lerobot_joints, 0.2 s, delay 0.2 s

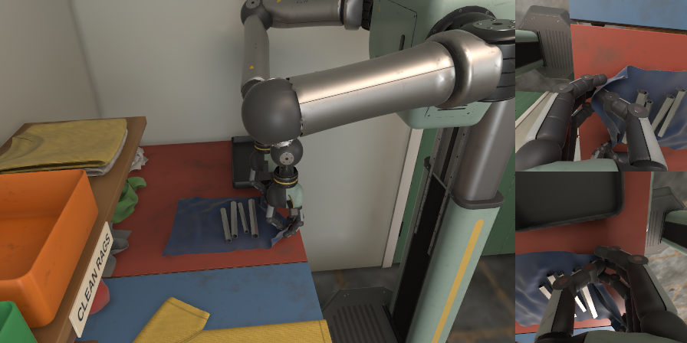R joints 88 28 -124 114 -58 -15 -4, 396 -136 834, 0 0 -100, -100 8 0, 0, tips 0 -3 142, 23 0 143, 0 12 147, -23 1 143. L joints 85 12 -120 112 -63 -16 8, 365 40 838, 1 1 -100, 100 1 1, 0, tips 0 0 141, 23 -1 143, 0 -14 148, -23 -1 144. Torso joints 810. Base. Camera 477 799 1511, -5 -84 -54, -100 8 -3
{"right_j1.pos": 87.7, "right_j2.pos": 28.1, "right_j3.pos": -123.9, "right_j4.pos": 113.6, "right_j5.pos": -57.8, "right_j6.pos": -15.1, "right_j7.pos": -3.5, "right_grip.pos": 0, "right_thumb_x.pos": 0.0, "right_thumb_y.pos": -2.9, "right_thumb_z.pos": 141.7, "right_index_x.pos": 23.0, "right_index_y.pos": -0.2, "right_index_z.pos": 143.0, "right_middle_x.pos": 0.0, "right_middle_y.pos": 12.4, "right_middle_z.pos": 147.4, "right_ring_x.pos": -23.0, "right_ring_y.pos": 0.7, "right_ring_z.pos": 143.5, "left_j1.pos": 85.1, "left_j2.pos": 12.3, "left_j3.pos": -119.7, "left_j4.pos": 111.6, "left_j5.pos": -63.1, "left_j6.pos": -16.2, "left_j7.pos": 7.5, "left_grip.pos": 0, "left_thumb_x.pos": 0.0, "left_thumb_y.pos": 0.4, "left_thumb_z.pos": 140.7, "left_index_x.pos": 23.0, "left_index_y.pos": -0.9, "left_index_z.pos": 143.1, "left_middle_x.pos": 0.0, "left_middle_y.pos": -13.6, "left_middle_z.pos": 147.8, "left_ring_x.pos": -23.0, "left_ring_y.pos": -1.2, "left_ring_z.pos": 143.7, "t1.pos": 810.3, "forward.pos": 0.0, "left.pos": 0.0, "turn_left.pos": 0.0}

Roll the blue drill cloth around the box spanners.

{"right_j1.pos": 89.2, "right_j2.pos": 28.4, "right_j3.pos": -123.4, "right_j4.pos": 114.2, "right_j5.pos": -58.7, "right_j6.pos": -14.2, "right_j7.pos": -4.4, "right_grip.pos": 0, "right_thumb_x.pos": 0.0, "right_thumb_y.pos": 6.1, "right_thumb_z.pos": 136.7, "right_index_x.pos": 23.0, "right_index_y.pos": 0.5, "right_index_z.pos": 143.1, "right_middle_x.pos": 0.0, "right_middle_y.pos": 0.1, "right_middle_z.pos": 143.0, "right_ring_x.pos": -23.0, "right_ring_y.pos": 0.1, "right_ring_z.pos": 142.7, "left_j1.pos": 87.4, "left_j2.pos": 13.0, "left_j3.pos": -117.9, "left_j4.pos": 112.5, "left_j5.pos": -64.6, "left_j6.pos": -13.7, "left_j7.pos": 7.7, "left_grip.pos": 0, "left_thumb_x.pos": 0.0, "left_thumb_y.pos": -7.2, "left_thumb_z.pos": 136.7, "left_index_x.pos": 23.0, "left_index_y.pos": -0.9, "left_index_z.pos": 142.6, "left_middle_x.pos": 0.0, "left_middle_y.pos": -1.2, "left_middle_z.pos": 143.0, "left_ring_x.pos": -23.0, "left_ring_y.pos": -0.6, "left_ring_z.pos": 143.4, "t1.pos": 810.3, "forward.pos": 0.0, "left.pos": 0.0, "turn_left.pos": 0.0}
